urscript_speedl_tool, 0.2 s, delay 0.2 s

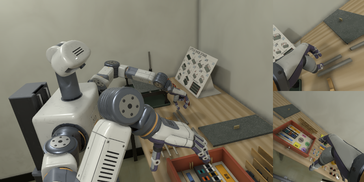R 55 388 419, 6 100 3, 97 -6 24, 96, tips 15 -12 123, 21 106 124, 4 106 125, -13 107 122, -28 104 102. L 199 693 1190, 6 100 -5, -97 5 -22, 25, tips 15 -27 124, 24 -67 126, 6 -67 125, -10 -41 66, -21 -39 60. Base. Camera 1572, -5 42 90, 99 11 0

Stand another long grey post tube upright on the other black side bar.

speedl(in_tool([0.000, 0.000, 0.000, 0.00, 0.00, 0.00]), a=5) # right
rq_move(0) # right
set_thumb([0.000, 0.000, 0.000]) # right
set_index([0.000, 0.000, 0.000]) # right
set_middle([0.000, 0.000, 0.000]) # right
set_ring([0.000, 0.000, 0.000]) # right
set_little([0.000, 0.000, 0.000]) # right
speedl(in_tool([0.013, -0.005, 0.031, -0.01, -0.04, 0.01]), a=5) # left
rq_move(188) # left
set_thumb([0.000, 0.000, 0.000]) # left
set_index([0.000, 0.000, 0.000]) # left
set_middle([0.000, 0.000, 0.000]) # left
set_ring([0.000, 0.000, 0.000]) # left
set_little([0.000, 0.000, 0.000]) # left
set_base([0.000, 0.000, 0.00])
